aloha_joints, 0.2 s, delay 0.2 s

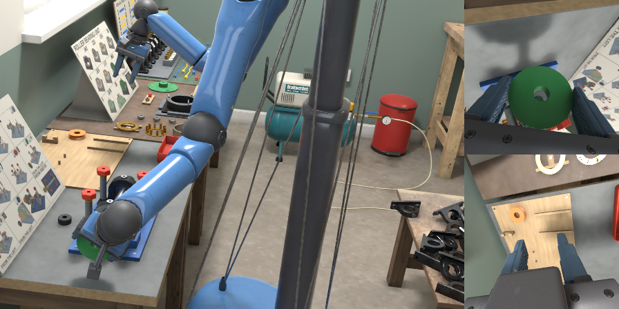R joints -10 14 112 0 -110 92, 535 -134 225, 27 5 -96, -95 -14 -28, 44. L joints 78 22 61 39 -110 -164, 288 570 77, 50 -54 -68, 85 15 50, 83. Torso joints 749. Base. Camera -222 1614 832, 19 -89 -41, -96 -25 9
[1.368, 0.392, 1.061, 0.686, -1.922, -2.865, 0.88, -0.178, 0.240, 1.963, -0.002, -1.922, 1.600, 0.47, 0.749, 0.000, 0.000, 0.000]

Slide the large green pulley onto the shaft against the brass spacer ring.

[1.361, 0.357, 1.114, 0.694, -1.928, -2.843, 0.77, -0.178, 0.240, 1.963, -0.002, -1.922, 1.600, 0.47, 0.749, 0.000, 0.000, 0.000]
